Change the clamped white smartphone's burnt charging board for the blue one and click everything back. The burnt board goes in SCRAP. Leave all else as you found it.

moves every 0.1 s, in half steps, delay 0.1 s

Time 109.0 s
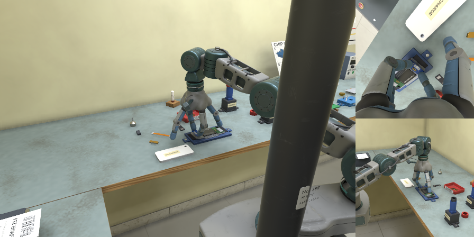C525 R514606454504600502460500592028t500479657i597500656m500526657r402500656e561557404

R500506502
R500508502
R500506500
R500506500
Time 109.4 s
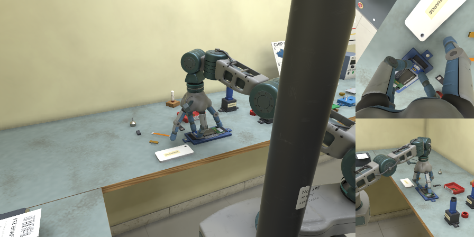C525 R514608454504600502461500592028t500479657i597500656m500526657r402500656e561558404

R500506500
R500508500
hold
hold
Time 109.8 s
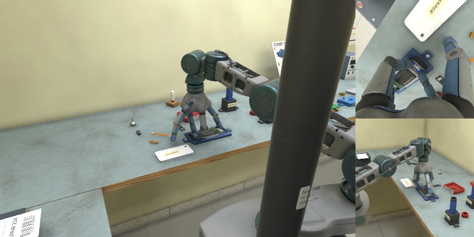C525 R514609454504600502461500592028t500479657i597500656m500526657r402500656e561559404

R500502500r501500500
R500500500t500506497i507500497m500489495r494500497
Rt500495499i518500490m500499498r485500491
Rt500489500i521500487m500507500r476500484
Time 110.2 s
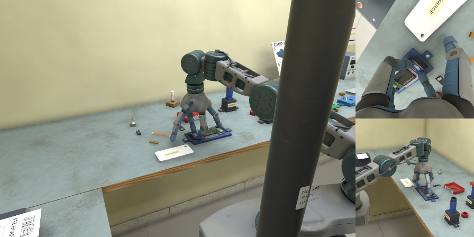C525 R514609454504600502461500592028t500479657i600500655m500526657r400500654e561559404

R500498500t500488501i517500488m500509501r480500486
R500498500i513500490m500509501r486500489
Ri508500493m500504501
Rt500499500m500501500
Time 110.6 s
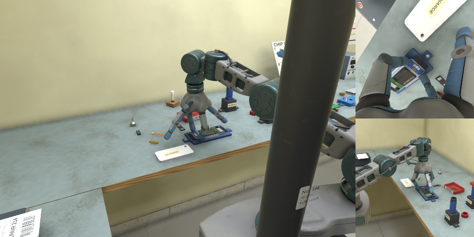C525 R514608454504600502461500592048t500467658i621500641m500533657r377500639e561559404

Rt500489500m500511500
Rt500480500m500520500
Rt500482500
hold
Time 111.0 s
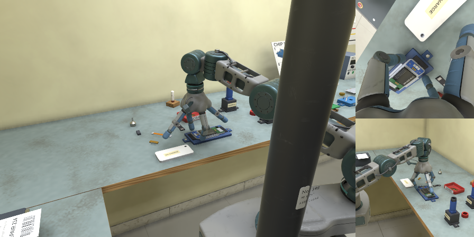C525 R514608454504600502461500592074t500453658i624500638m500546658r376500638e561559404

R498492500
R496478500
R484472504500492500500
R465476510500482500500
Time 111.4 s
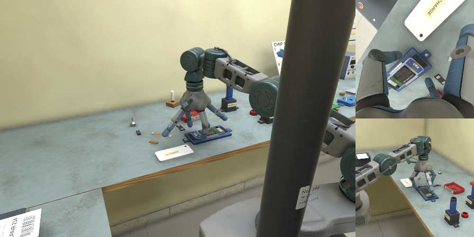C525 R513605454504600502460500592088t500446658i624500638m500553658r376500638e561557405

R449486512498472502500
R447492513498466502500
R449494512500462502500
R447496515500462502500
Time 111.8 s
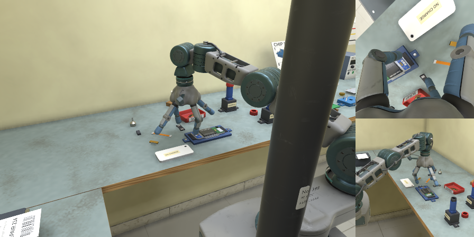C525 R503603457503600501441500581088t500446658i624500638m500553658r376500638e556552410

R445498515500462502500
R447500515498462502500
R447502513498462502500
R447502513500462502500
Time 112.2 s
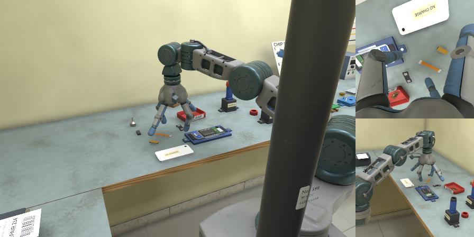C525 R492602460501600500421501561088t500446658i624500638m500553658r376500638e549549416

R449506512500464502500
R453508514500470500500
R461512511500480500500
R474516505
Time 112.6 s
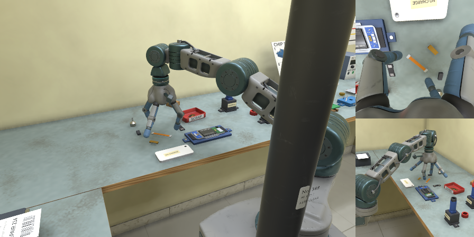C525 R481604463501600500408501540088t500446658i624500638m500553658r376500638e540548422

R488516503500498502500
R496512502
R500508500
hold
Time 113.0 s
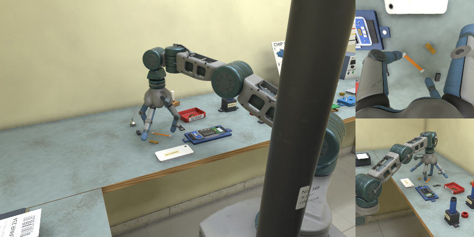C525 R479607463500600500407500537088t500446658i624500638m500553658r376500638e537550423

R500500500
hold
hold
R504508500500498500500t500505500m500495500
R506516499
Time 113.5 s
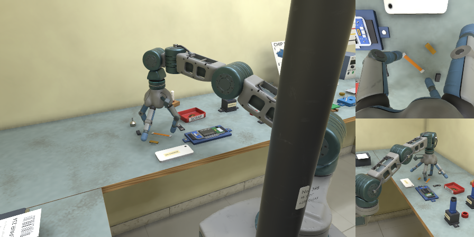C525 R479607463500600500407500538088t500446658i624500638m500553658r376500638e537551423

R506520497t500505500m500495500
R504518498t500505500m500495500
R502514500t500505500m500495500
R500510500t500505500m500495500
